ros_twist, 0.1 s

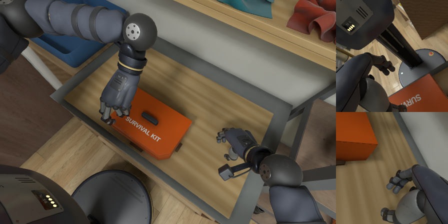R 495 -301 99, 1 0 -100, 73 68 1, 37, tips 14 21 124, 24 73 126, 6 73 125, -10 40 66, -21 39 60. L 381 24 205, -1 0 -100, 100 0 -1, 70, tips 15 -4 124, 24 -89 125, 7 -90 125, -10 -40 66, -21 -39 60. Base. Camera 254 -207 642, 40 22 -89, 56 -83 4

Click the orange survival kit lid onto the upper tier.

finished: true
